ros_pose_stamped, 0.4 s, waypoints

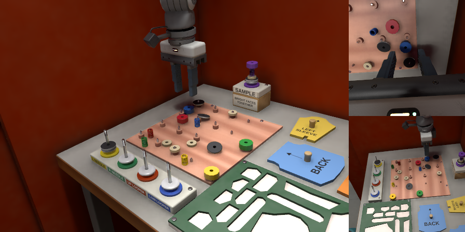R 732 -73 69, 0 0 -100, 53 85 0, 41. Base. Camera 7 -243 368, 86 25 -45, 23 -97 -9
pose: {position: {x: 0.7317, y: -0.0725, z: 0.0691}, orientation: {x: -0.275, y: -0.961, z: 0.001, w: 0.001}}
gripper: {position: 0.0408}
base: {forward: 0.0000, left: 0.0000, turn_left: 0.000}

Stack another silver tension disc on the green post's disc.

pose: {position: {x: 0.7730, y: -0.0958, z: 0.0442}, orientation: {x: -0.270, y: -0.963, z: 0.000, w: 0.000}}
base: {forward: 0.0000, left: 0.0000, turn_left: 0.001}
